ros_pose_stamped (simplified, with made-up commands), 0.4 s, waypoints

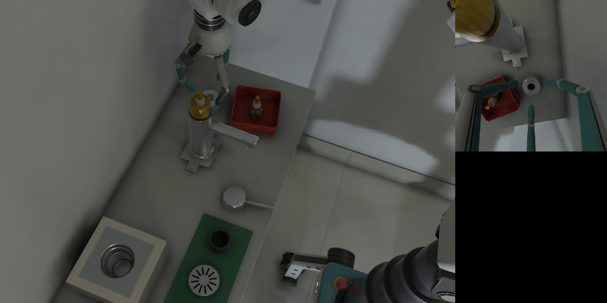R 571 -227 70, 0 -1 -100, 72 -69 0, 66, tips 0 -39 199, 34 19 199, -34 20 200. Base. Camera 369 355 840, 13 -49 -86, -95 -31 4
pose: {position: {x: 0.5714, y: -0.2268, z: 0.0704}, orientation: {x: 0.919, y: 0.394, z: -0.001, w: 0.003}}
gripper: {position: 0.0661}
thumb: {thumb_x: 0.0000, thumb_y: -0.0394, thumb_z: 0.1994}
index: {index_x: 0.0342, index_y: 0.0195, index_z: 0.1992}
middle: {middle_x: -0.0343, middle_y: 0.0199, middle_z: 0.1996}
base: {forward: 0.0000, left: 0.0000, turn_left: 0.000}

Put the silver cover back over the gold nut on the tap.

pose: {position: {x: 0.5716, y: -0.2267, z: 0.0226}, orientation: {x: 0.919, y: 0.394, z: 0.001, w: 0.001}}
gripper: {position: 0.0659}
thumb: {thumb_x: 0.0000, thumb_y: -0.0397, thumb_z: 0.1992}
index: {index_x: 0.0344, index_y: 0.0191, index_z: 0.1989}
middle: {middle_x: -0.0336, middle_y: 0.0201, middle_z: 0.1991}
base: {forward: 0.0001, left: 0.0000, turn_left: 0.000}
